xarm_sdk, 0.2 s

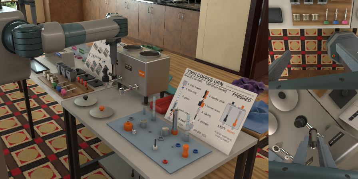R 710 17 223, 0 0 -100, 88 47 0, 25. L 420 473 431, 0 0 -100, 0 -100 0, 128. Base. Camera -402 -1267 790, 65 64 -41, 71 -71 1
right.set_servo_cartesian([710.1, 17.1, 223.3, 180.0, 0.0, 118.2])
right.set_gripper_position(165)
left.set_servo_cartesian([419.8, 472.7, 431.1, 180.0, 0.1, 0.1])
left.set_gripper_position(850)
base.move(0.0, 0.0, 0.0)

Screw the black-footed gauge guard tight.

right.set_servo_cartesian([710.8, 16.9, 224.1, 180.1, -0.4, 90.2])
right.set_gripper_position(3)
left.set_servo_cartesian([419.9, 472.8, 431.1, 180.0, 0.1, 0.1])
